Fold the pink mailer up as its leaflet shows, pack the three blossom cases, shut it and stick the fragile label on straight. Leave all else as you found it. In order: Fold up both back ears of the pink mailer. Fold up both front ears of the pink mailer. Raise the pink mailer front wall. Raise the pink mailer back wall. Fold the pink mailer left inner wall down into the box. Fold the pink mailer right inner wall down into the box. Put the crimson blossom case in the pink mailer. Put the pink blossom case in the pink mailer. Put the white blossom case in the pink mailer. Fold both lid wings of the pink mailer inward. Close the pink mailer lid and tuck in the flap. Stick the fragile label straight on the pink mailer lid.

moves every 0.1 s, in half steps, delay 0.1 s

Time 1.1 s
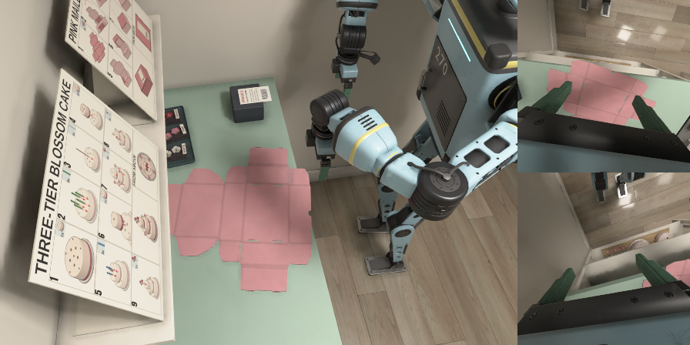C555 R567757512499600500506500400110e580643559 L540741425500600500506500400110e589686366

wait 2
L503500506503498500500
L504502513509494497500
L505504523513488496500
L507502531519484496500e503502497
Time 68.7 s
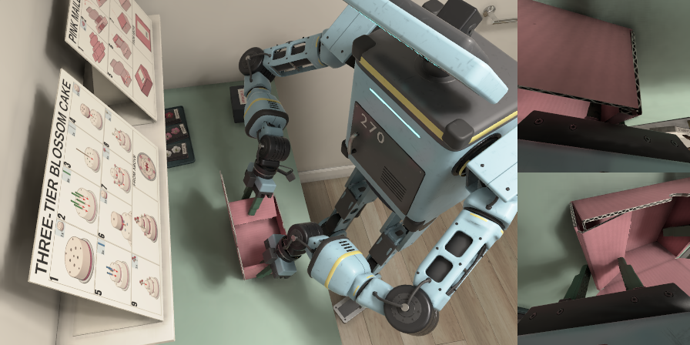C555 R486782412458585468532481407051e497731505 L496792363444582486524500403009e577725317

R487526495528518518500e494524426
R492520497521514513500e499518443
R496510501511506506500
R497502500504502502497
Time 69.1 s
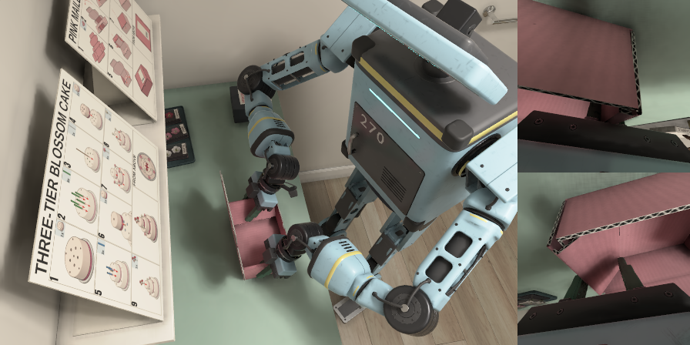C555 R485785411448584485524497403051e496734494 L496792363444582486524500403009e577725316

R499502501500500500509
hold
hold
hold
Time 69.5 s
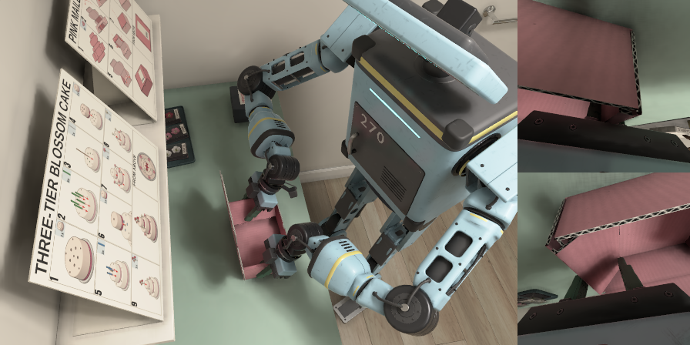C555 R485785411448584485523497403050e496734494 L496792363444582486524500403009e577725317

R491512508511508506490
R484518518524516514490
R485516522525518515460
R489510524521516511460
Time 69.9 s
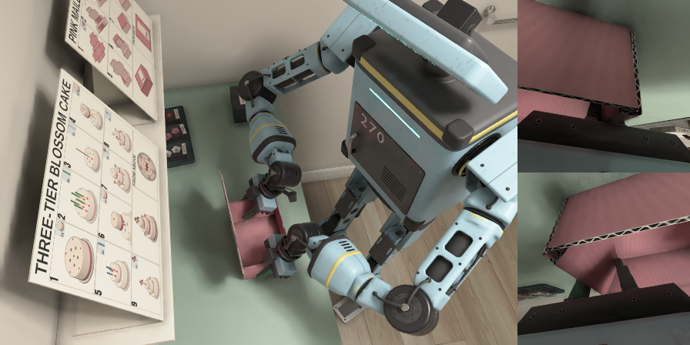C555 R483787414441581500514511402037e497737488 L496792363444582486524500403009e577725317

R494508520514510506500
R497506511
hold
hold
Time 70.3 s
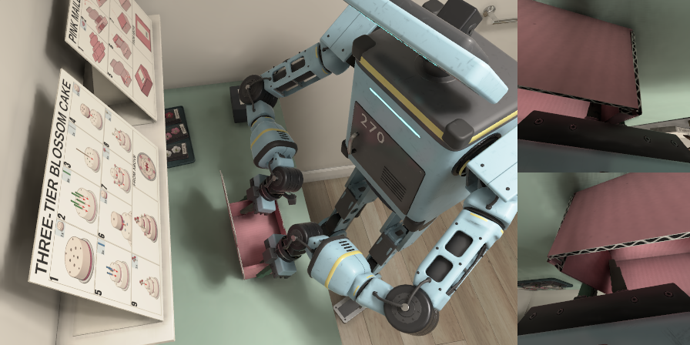C555 R483788416440580505511515402019e497737487 L496792363444582487523500403009e577725317

hold
R496504504
hold
R496504504
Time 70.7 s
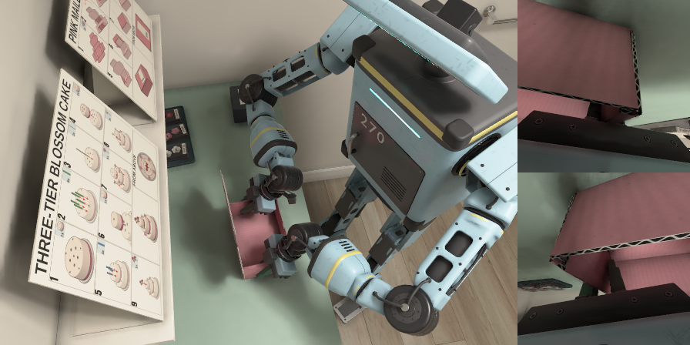C555 R483788416440580505512515402018e497737488 L496792363444582487523500403009e577725317

R496504504506504503504
R496508504
R496512501
R496518501
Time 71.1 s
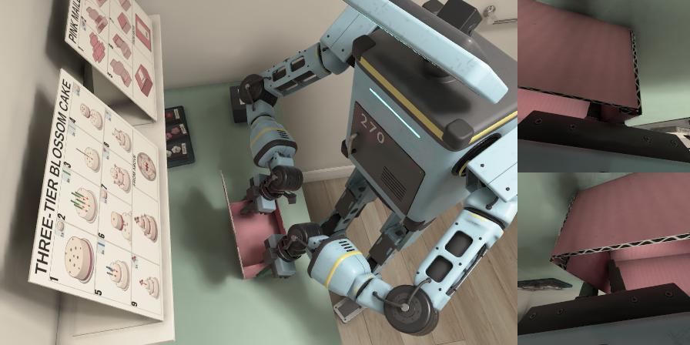C555 R483788416440580505512515402018e497737488 L496792363444582487523500403009e577725317

R496524501
R496530501
R497534503504504502504
R499536501503504500500
